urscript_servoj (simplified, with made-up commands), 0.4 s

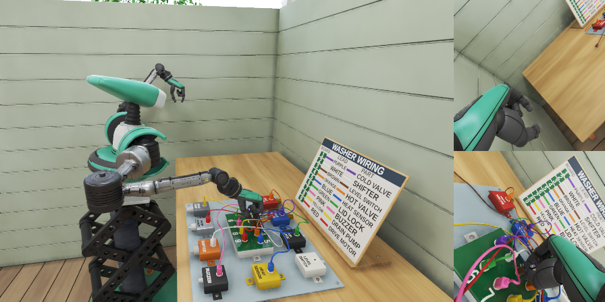R joints 102 132 -94 128 77 -45 -1, 331 -537 72, 10 -20 -98, 99 -4 11, 0, tips 12 41 123, 17 55 126, 6 44 69, -10 41 61, -21 40 55. L joints 134 78 -75 91 109 -102 -8, 421 390 379, 0 -1 -100, -85 52 -1, 16, tips 15 -25 124, 16 -68 125, 7 -43 74, -10 -40 65, -21 -39 60. Torso joints 204. Base. Camera -155 -1183 594, 48 82 -32, 86 -51 0
right: servoj([1.7806, 2.3106, -1.6451, 2.2286, 1.3476, -0.7911, -0.0203])
right: rq_move(255)
right: set_thumb([0.012, 0.041, 0.123])
right: set_index([0.017, 0.055, 0.126])
right: set_middle([0.006, 0.044, 0.069])
right: set_ring([-0.010, 0.041, 0.061])
right: set_little([-0.021, 0.040, 0.055])
left: servoj([2.3368, 1.3546, -1.3015, 1.5896, 1.9060, -1.7718, -0.1347])
left: rq_move(213)
left: set_thumb([0.015, -0.025, 0.124])
left: set_index([0.016, -0.068, 0.125])
left: set_middle([0.007, -0.043, 0.074])
left: set_ring([-0.010, -0.040, 0.065])
left: set_little([-0.021, -0.039, 0.060])
set_torso([0.204])
set_base([0.000, 0.000, 0.0000])

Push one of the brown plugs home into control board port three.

right: servoj([1.7514, 2.2639, -1.5534, 2.2230, 1.3884, -0.9212, 0.0008])
right: rq_move(216)
right: set_thumb([0.015, 0.025, 0.124])
right: set_index([0.015, 0.068, 0.125])
right: set_middle([0.006, 0.044, 0.072])
right: set_ring([-0.010, 0.040, 0.066])
right: set_little([-0.022, 0.040, 0.058])
left: servoj([2.3386, 1.3569, -1.3000, 1.5885, 1.9069, -1.7742, -0.1366])
left: rq_move(214)
left: set_thumb([0.016, -0.026, 0.124])
left: set_index([0.015, -0.069, 0.125])
left: set_middle([0.006, -0.043, 0.074])
set_base([0.000, 0.000, -0.0003])
